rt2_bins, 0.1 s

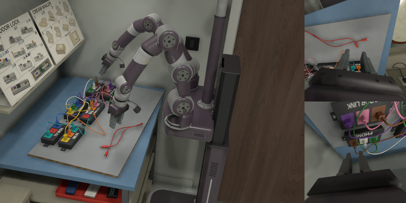R 602 -320 146, 49 -4 -87, 9 100 0, 24. L 347 258 183, 18 -8 -98, 40 92 0, 36. Base. Camera -16 1504 1074, 13 -85 -51, -98 -19 6

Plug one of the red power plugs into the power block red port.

0 112 132 134 129 131 128 158 130 128 126 129 130 114 158 128 128 128
